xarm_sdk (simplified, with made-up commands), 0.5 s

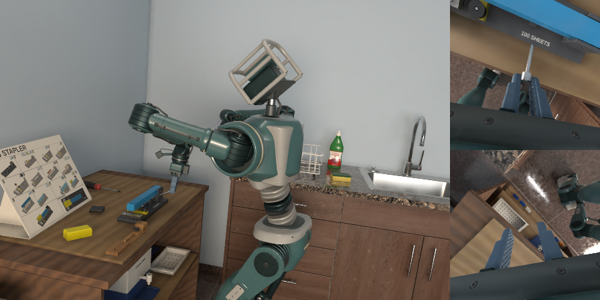R 356 -300 180, 1 1 -100, -97 26 0, 37. L 386 67 104, 14 6 -99, 40 -92 0, 14. Base. Camera -475 1333 577, 44 -88 -19, -88 -46 9
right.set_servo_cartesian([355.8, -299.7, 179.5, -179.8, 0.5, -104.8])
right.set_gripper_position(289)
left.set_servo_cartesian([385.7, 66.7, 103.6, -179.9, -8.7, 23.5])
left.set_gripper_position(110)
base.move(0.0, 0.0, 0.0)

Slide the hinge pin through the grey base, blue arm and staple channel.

right.set_servo_cartesian([355.8, -299.7, 179.3, -179.8, 0.6, -104.8])
left.set_servo_cartesian([407.9, 0.8, 68.5, -179.8, -34.4, 14.9])
left.set_gripper_position(0)
base.move(0.2, -0.2, 0.0)
